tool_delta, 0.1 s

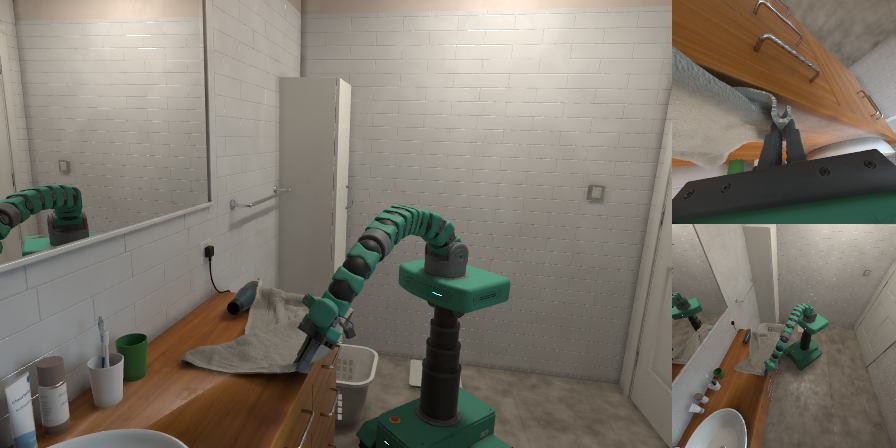R -75 571 1008, -48 79 -37, 60 -1 -80, 7. Camera 799, 1 20 98, 100 -3 0

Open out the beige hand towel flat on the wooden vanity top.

R484525515498488498501
